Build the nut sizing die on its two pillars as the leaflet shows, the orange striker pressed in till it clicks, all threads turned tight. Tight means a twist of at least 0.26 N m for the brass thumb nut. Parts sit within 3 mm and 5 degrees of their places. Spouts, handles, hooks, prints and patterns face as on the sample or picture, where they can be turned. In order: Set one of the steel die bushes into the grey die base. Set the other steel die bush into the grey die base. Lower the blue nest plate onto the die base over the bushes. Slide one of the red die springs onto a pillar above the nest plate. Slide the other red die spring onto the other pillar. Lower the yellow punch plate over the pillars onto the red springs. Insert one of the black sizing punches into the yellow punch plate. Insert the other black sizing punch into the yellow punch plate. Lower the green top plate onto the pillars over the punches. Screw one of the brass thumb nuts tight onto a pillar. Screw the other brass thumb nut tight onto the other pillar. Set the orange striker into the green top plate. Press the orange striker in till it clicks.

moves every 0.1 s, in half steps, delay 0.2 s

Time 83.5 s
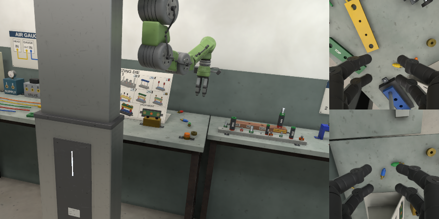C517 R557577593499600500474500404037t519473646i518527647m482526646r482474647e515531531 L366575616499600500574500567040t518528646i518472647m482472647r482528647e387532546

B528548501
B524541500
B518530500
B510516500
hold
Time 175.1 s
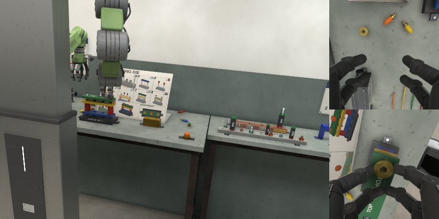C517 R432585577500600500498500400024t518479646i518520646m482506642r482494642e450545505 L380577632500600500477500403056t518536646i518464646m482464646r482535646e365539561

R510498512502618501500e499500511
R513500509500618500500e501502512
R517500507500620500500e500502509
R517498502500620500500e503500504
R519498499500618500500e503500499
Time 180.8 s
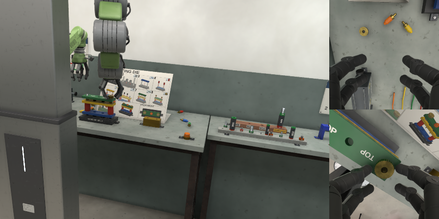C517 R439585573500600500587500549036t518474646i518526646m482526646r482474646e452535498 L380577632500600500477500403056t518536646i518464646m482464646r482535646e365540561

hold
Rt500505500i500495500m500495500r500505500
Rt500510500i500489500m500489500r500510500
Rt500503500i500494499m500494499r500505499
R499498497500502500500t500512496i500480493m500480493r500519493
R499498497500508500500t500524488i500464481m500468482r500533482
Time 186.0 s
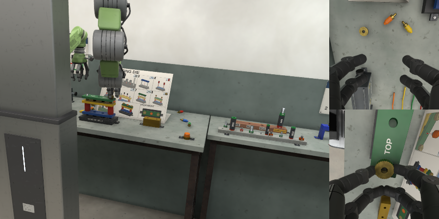C517 R441586577500600500504500600023t517481646i518520646m482504641r482495641e451546504 L380577632500600500477500403056t518536646i518464646m482464646r482535646e364538561

R503498495500524500500i498455473
Ri498456473
Rt501529485i498456473m500474482
Ri498457473
R504500497500500500500i498457474m500474483r500526483
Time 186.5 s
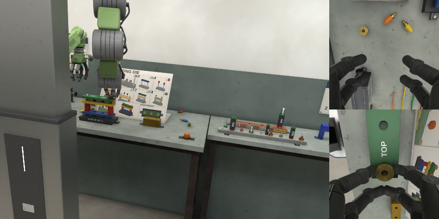C517 R440586576500600500523500597022t518482645i518520646m482504641r482495641e451547503 L379577632500600500477500403056t518536646i518464646m482464646r482535646e364538561

Ri498457474
R505498496i498457474
Ri498457474
Rt501524488i498462479m500477486r500523486 Lt500499500i500501500m500501500r500499500
R506498497t500511496i499482494m500490495r500510495 L508512506500496500500t500495500i500505500m500505500r500496500
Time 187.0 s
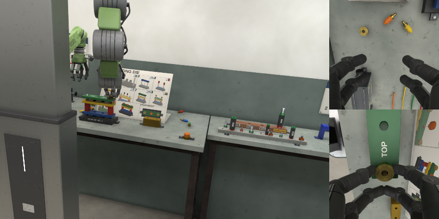C517 R440586576500600500522500598022t518482645i518520646m482504641r482495641e451547503 L380577632500600500477500403056t518536646i518464646m482464646r482535646e364538561

R509498496501504498500t500499500i500500501m500501500r500499500 L517532516500490500500
Rt500499500i500501500m500502500r500498500 L529562531500484500500m500505500r500496500
Rt500499500i500501500m500503500r500497500 L538586543502482501500t500496500i500504500m500505500r500496500
R508490498t500499500i500501499r500497500 L542602549502480501500t500496500i500504500m500504500r500496500
R505476498t500496499i500503499m500505500r500495500e502474501 L541606547503482499500t500499500i500501500m500500501r500499500
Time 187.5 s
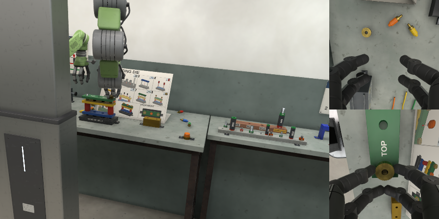C517 R440585576500600500523500597027t518480646i518523647m482507642r482493642e451547503 L383584636500600499483499401047t518532646i518468646m482469646r482532646e366540564

R510472510t500494500i500504499m500513503r500488503e500466513 L531590535504488497500t500496499i500507499m500506499r500494499
R517476527t501494500i500503500m500515504r500486504e498468529 L517566520504494497500t500499500i500501500m500501500r500500501
R528480545t501498501i500501500m500513504r500488504 L507536508t500497500i500504500m500505499r500496500
R540480557 Lt500491498i500512497m500513496r500487497
R559482551m500504501r500496501 Lt500500501i500499500m500499500r500499500
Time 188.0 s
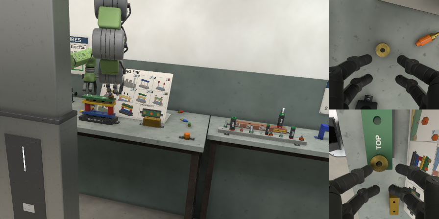C517 R443581579500600500524500597036t518474646i518526646m482517644r482482644e451541505 L391608647500600499496499400037t518527646i518474646m482474646r482527646e371541573

R578484537 L499500497i500497501m500496501
R589488516 Lr500507502
R594490498
R577494487
R553498485
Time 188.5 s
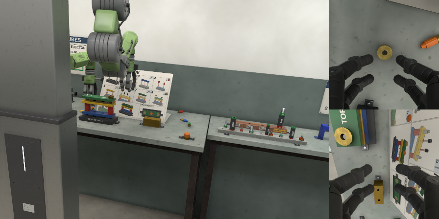C517 R460577590500600500524500597036t519474646i518526646m482525646r482475646e454537516 L391610647500600500496500400036t518526647i518474646m482474646r482526646e370541573

R528500490
hold
hold
R498498499
hold
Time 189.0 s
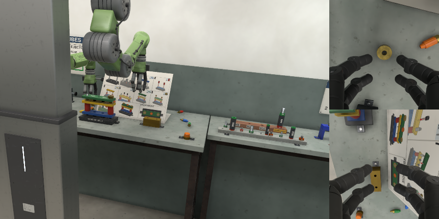C517 R472577588500600500524500597036t519474646i518526646m482525646r482475646e456536516 L391609647500600500496500400037t518527647i518473647m482473646r482527647e370541573

hold
hold
R496498498 L498498499
hold
hold
hold
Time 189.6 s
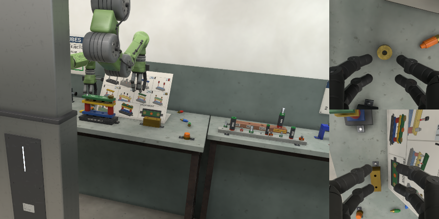C517 R472577588500600500524500597036t519474646i518526646m482525646r482475646e456536516 L391609647500600500496500400037t518527647i518473647m482473646r482527647e370541573

L499512497
L500526496
L499534497
L499532497
L499528497
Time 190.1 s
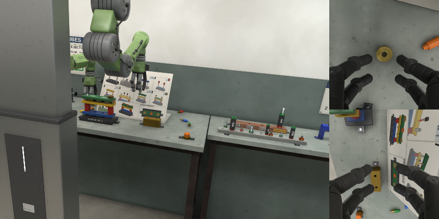C517 R472576588500600500524500597036t519474646i518526646m482525646r482475646e456536516 L391613647500600500496500400037t518527647i518473647m482473646r482527647e370541573

L499520497
L499510497
L499502497
hold
hold
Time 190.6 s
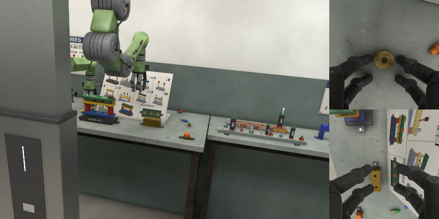C517 R472576588500600500524500597036t519474646i518526646m482525646r482475646e456536516 L391619647500600500496500400037t518527647i518473647m482473646r482527647e371541574

Lt500493500i500506500m500505500r500494500
L498498499500498500500t500488500i500511500m500511500r500489500
Lt500492500i500511500m500512500r500489500
Lt500496498i500506498m500505498r500495498
Lt500492495i500514494m500509495r500490495
Lt500485493i500522490m500515492r500484492
L501498498t500484494m500515494r500485493
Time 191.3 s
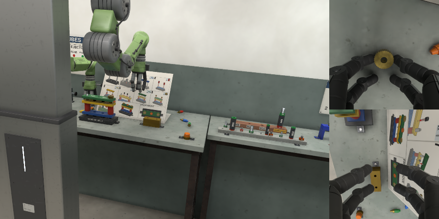C517 R472576588500600500524500597036t519474646i518526646m482525646r482475646e456536516 L391619647500600500497500400027t518521647i518478647m482483646r482517646e371541574

Lt500482494i500523491m500512496r500488496
Lm500507498r500493498
hold
hold
L499496497
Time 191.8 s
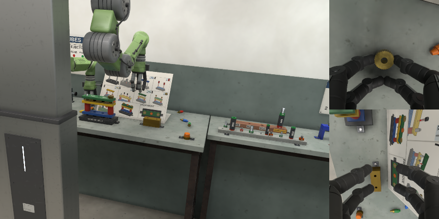C517 R472576588500600500524500597036t519474646i518526646m482525646r482475646e456536516 L391619647500600500497500400024t518520647i518479646m482494641r482506642e371541574

L495484493
L490468485
L478446465500502500500
L467432442
L471424419
L483422405499496502500
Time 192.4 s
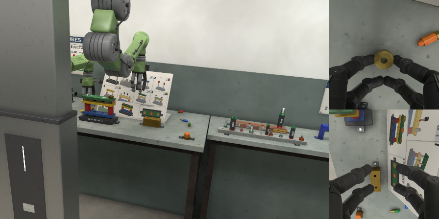C517 R472577588500600500524500597036t519474646i518526646m482525646r482475646e456536516 L388611643500600500496500400024t518520647i518479646m482494641r482506642e369544569

L496428401497486501500
Re501502503 L509438403497474501500e493504433
R500500500 L515444404497466501500
L518444401497466501500
L521446396497478501500
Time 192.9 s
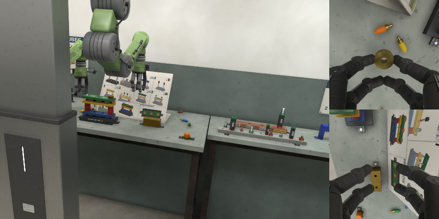C517 R472576588500600500524500597036t519474646i518526646m482525646r482475646e456537516 L386593619500600501508501400024t518520647i518479646m482494641r482506642e364552549

L526446391
L529456389
L530468396
L525490423
L517508450
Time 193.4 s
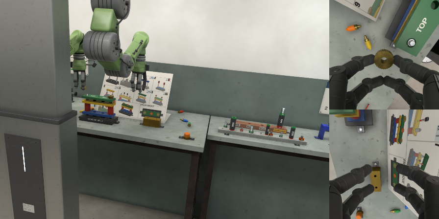C517 R472577588500600500524500597036t519474646i518526646m482525646r482475646e456537516 L392580592500600501521501402024t518520647i518479646m482494641r482506642e361547529

L509512475
hold
L499500497498500499500
hold
L502500496
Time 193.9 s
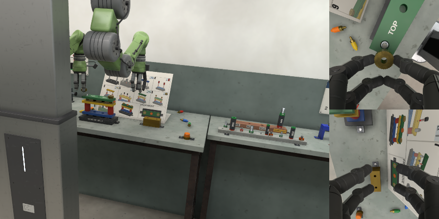C517 R472577588500600500524500597036t519474646i518526646m482525646r482475646e456537516 L396581583500600500521500402024t518520647i518479646m482494641r482506642e358546522

L512504499
L519508503
L519512503
L512512502
L507510499
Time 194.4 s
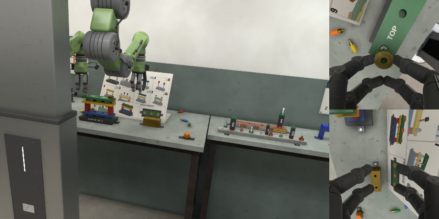C517 R472576588500600500524500597036t519474646i518526646m482525646r482475646e456537516 L398582583500600500521500402024t518520647i518479646m482494641r482506642e359547523

L502508496
L499506497
hold
hold
hold
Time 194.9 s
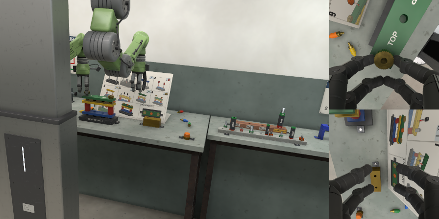C517 R472576588500600500524500597036t519474646i518526646m482525646r482475646e456537516 L400584584500600500521500402024t518519647i518479646m482494641r482506642e359549524

L499502502500526500500
L499502506500558500500
L501502512500590500500
L503502515500612500500t500485494i500523491m500506497r500494497
L506502514500622500500
